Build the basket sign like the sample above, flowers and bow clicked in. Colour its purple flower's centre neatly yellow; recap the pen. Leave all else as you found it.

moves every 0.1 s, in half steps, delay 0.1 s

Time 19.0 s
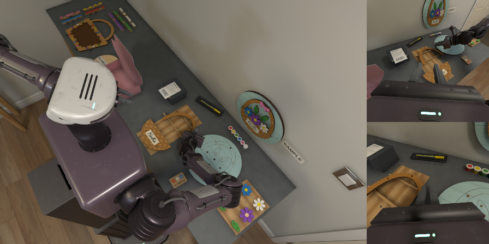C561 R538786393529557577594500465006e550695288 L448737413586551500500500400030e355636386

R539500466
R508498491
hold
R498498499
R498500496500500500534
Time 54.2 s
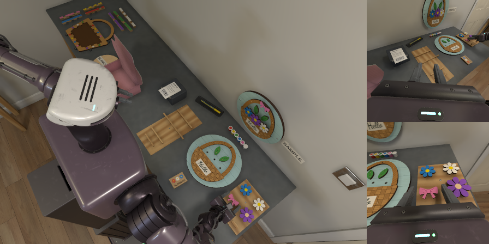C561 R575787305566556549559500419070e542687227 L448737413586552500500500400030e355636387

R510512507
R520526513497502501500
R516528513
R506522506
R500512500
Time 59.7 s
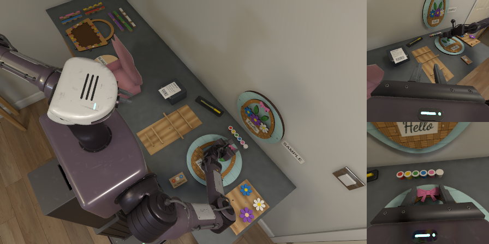C561 R582791377564561547559500419057e542708276 L448737413586552500500500400030e355636386

R501478498497500501500
hold
hold
R497496498
hold
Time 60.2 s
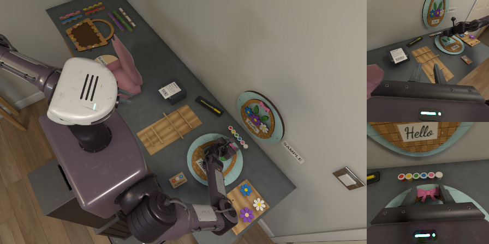C561 R583789378564562546559500419057e543707276 L448737413586552500500500400030e355636386

hold
R487466487
R472440477
R455448463
R438472453
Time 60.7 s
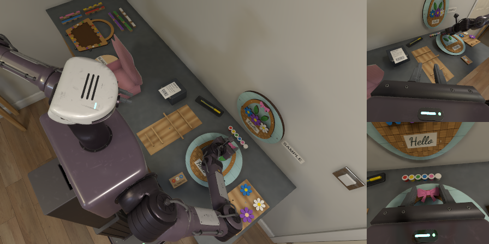C561 R577780374564562546559500419057e546704268 L448737413586552500500500400030e355636386

R429484447
R434486450
R459492468
hold
hold
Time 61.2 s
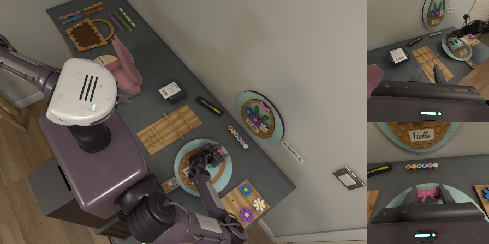C561 R564778364564562546559499419057e547702262 L448737413586551500500500400030e355636387

hold
hold
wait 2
R501494498
hold
hold
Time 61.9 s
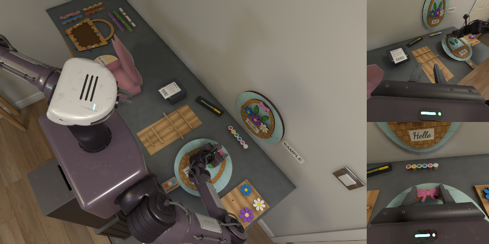C561 R564778364564562546559499419057e547702262 L448737413586552500500500400030e355636386

hold
R513508509
R529520519
R535522523
R537522524501502498500
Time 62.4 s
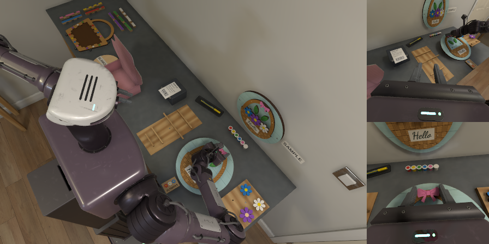C561 R568780367563562546559500419057e546704264 L448737413586552500500500400030e355636386

R537522524
R535522523
R534520522503500499500
R532520521
R525518514
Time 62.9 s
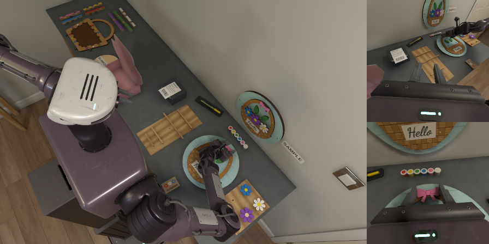C561 R579788375564561546558500419057e543707273 L448737413586552500500500400030e355636386

R516514508
R511512505
R507512504
R504510500501500498500
R501506498
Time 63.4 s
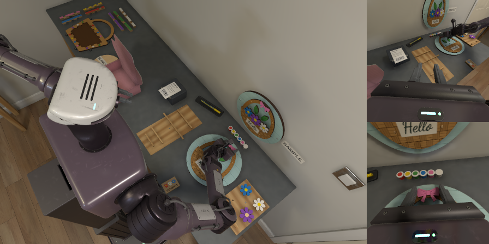C561 R583793377564561546558500419057e541709278 L448737413586552500500500400030e355636386

R499502497
R499500497501500498500
hold
hold
R499500497500500500513
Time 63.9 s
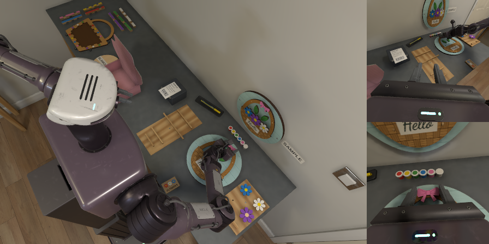C561 R583794378564561547559500419057e541709278 L448737413586552500500500400030e355636386

hold
hold
hold
hold
hold
R500482493 L511508476500506500540
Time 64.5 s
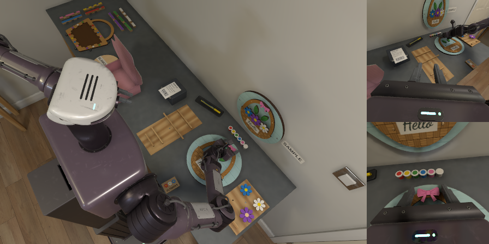C561 R583794378564561547559500419070e541709278 L448737413586552500500500400030e355636386

R503452485500498500500 L531528441502518501540
R508444462500492500500 L547542416502528501540
R513466432501486498500 L550546411502530504540e541536591
R516486410501480498503 L550546411502530504540e560538603
R517494401503480499500 L550546408501530503540e569548600
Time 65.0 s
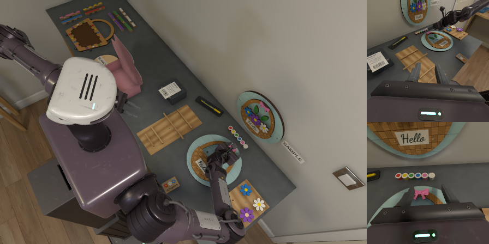C561 R585784364560560553566500425070e548701261 L460748393582553480476501403051e364644407

R517496401503480499500 L549546410501530503540e568560582
R515496403501480498500 L548544412502528501500
R515496403501480498500 L547544413502528501500
R514498402503480499500 L545546412502530504500
R515498403503480499500 L545546412502530504500
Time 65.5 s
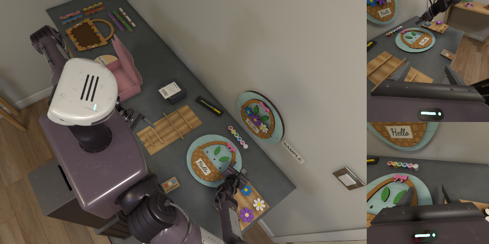C561 R589783338549559564579500439073e548689239 L473761369573555459450501413091e384664425

R515498403501478498500 L545546412501530503500
R516504413501480498500 L546546415502530501500
R515516436501486498500 L546546415503530502500
R511520462501492498500 L546544415502530504500
L544544417501528503500
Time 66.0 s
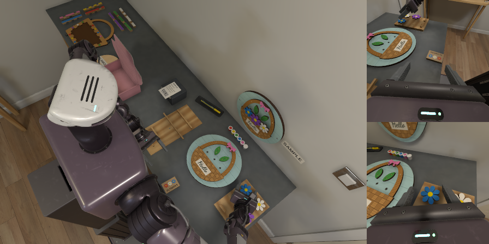C561 R594786318540557572587500452073e546683230 L487774345557557441428501431091e410684429

L542546420501528503500e606556483
L538544422501528503500
R498498499 L535542432502522501500
R498498499 L528540446502510501500
L517530466
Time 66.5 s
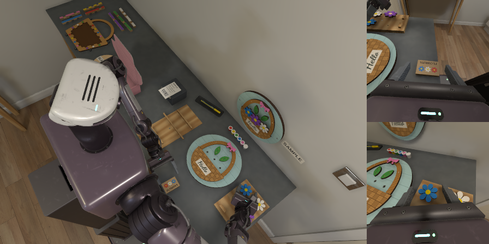C561 R594787317540557572588500452073e546684230 L498787325543559431415500447091e433698421

L505512484
hold
hold
hold
hold
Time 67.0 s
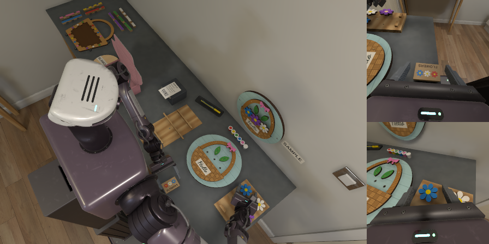C561 R594787317540557572587500452073e546684230 L499789323543559431415500447091e435700420

L497498501
R496498502
L496498502
hold
hold
hold
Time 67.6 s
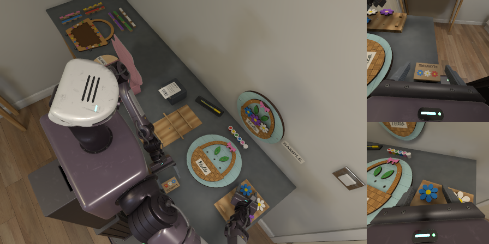C561 R594787318540557572587500452073e546684230 L499788324543559431415500447091e435700420

L500514493
L503530488
L503532488
L501526491500502500500
L498522496
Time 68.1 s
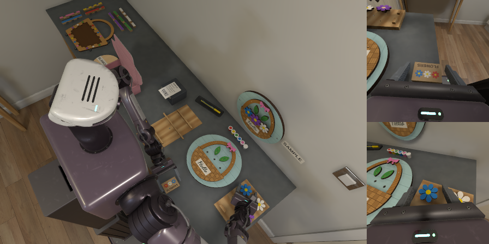C561 R594787318540557572587500452073e546684230 L500795321542559431415500448091e437704416

L497518501
L506510509
L516502515
L522500517
L522500517
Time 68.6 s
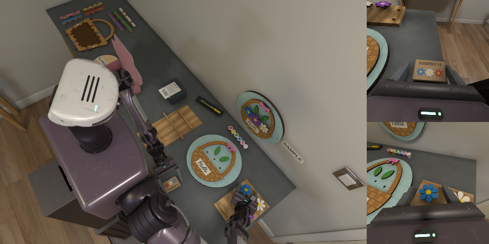C561 R594787318540557572587500452073e546684230 L503798324542559431415500448091e439705415

L522498517
L521498519
L521498519
L519496515
L506486509
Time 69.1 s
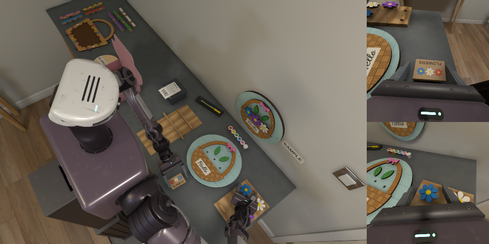C561 R594787318540557572587500452073e546684230 L510797328542559431415500448091e442703415

L493472503
L482452512500498500500
L475436527499494497500
L462434552499486497500
L448442569498476499460
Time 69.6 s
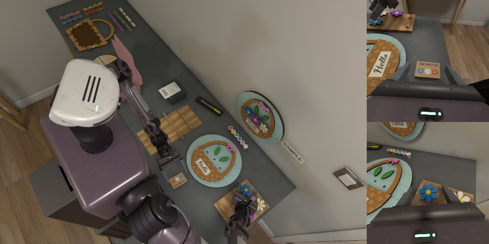C561 R594787318540557572587500452073e546684230 L505784335546559434418501443091e432695424

L440448578497472498460
L439450580498470496460
L441452581499470497500
R498500499 L439452580499470497500
L439452580498472496460
